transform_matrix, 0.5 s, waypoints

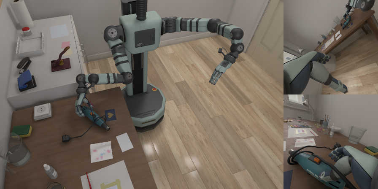R 456 -479 60, 55 32 -77, 59 -80 9, 54, tips 13 6 105, 18 72 105, 3 73 105, -10 73 102. L 581 281 215, 10 -15 -98, -42 89 -18, 81, tips 13 11 103, 18 -89 104, 3 -90 105, -11 -90 102. Camera 1254 -400 1025, -64 21 -74, 32 95 0
right matrix: 0.590 0.592 0.549 0.456 0.504 -0.801 0.323 -0.479 0.631 0.086 -0.771 0.060; gripper: 0.054; thumb: 0.013 0.006 0.105; index: 0.018 0.072 0.105; middle: 0.003 0.073 0.105; ring: -0.010 0.073 0.102
left matrix: -0.904 -0.416 0.095 0.581 -0.426 0.892 -0.153 0.281 -0.021 -0.179 -0.984 0.215; gripper: 0.081; thumb: 0.013 0.011 0.103; index: 0.018 -0.089 0.104; middle: 0.003 -0.090 0.105; ring: -0.011 -0.090 0.102

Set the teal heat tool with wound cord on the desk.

right matrix: 0.569 0.563 0.599 0.435 0.460 -0.822 0.336 -0.492 0.682 0.085 -0.726 0.080; gripper: 0.052; thumb: 0.013 0.007 0.105; index: 0.018 0.073 0.105
left matrix: -0.905 -0.415 0.096 0.581 -0.426 0.892 -0.153 0.281 -0.022 -0.179 -0.984 0.215; thumb: 0.013 0.011 0.104; middle: 0.003 -0.089 0.105
